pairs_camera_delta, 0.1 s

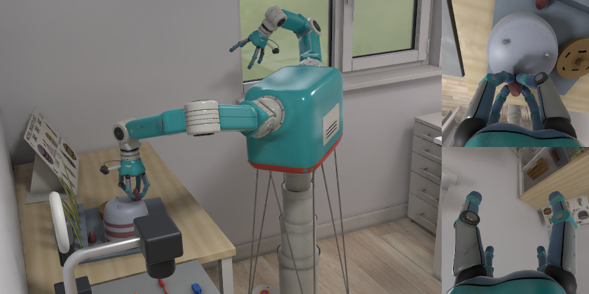R 105 -384 2372, -54 64 55, -82 -25 -52, 126, tips 0 -73 123, 72 0 123, 0 72 123, -72 0 123. L -273 150 1788, 4 94 35, -97 -4 23, 18, tips 0 11 121, 11 0 122, 0 -20 122, -21 0 122. Base. Camera 920, -5 -93 -35

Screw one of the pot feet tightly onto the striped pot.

R: position x=+1 y=+0 z=-1 rotation rx=+0.0 ry=+0.0 rz=+0.1 thumb thumb_x=+0 thumb_y=+0 thumb_z=+0 index index_x=+0 index_y=+0 index_z=+0 middle middle_x=+0 middle_y=+0 middle_z=+0 ring ring_x=+0 ring_y=+0 ring_z=+0 | L: position x=+1 y=+0 z=-1 rotation rx=+0.1 ry=+0.7 rz=+0.1 grip=-15 thumb thumb_x=-1 thumb_y=-12 thumb_z=-8 index index_x=-18 index_y=-2 index_z=-11 middle middle_x=-4 middle_y=+24 middle_z=-14 ring ring_x=+27 ring_y=-2 ring_z=-17
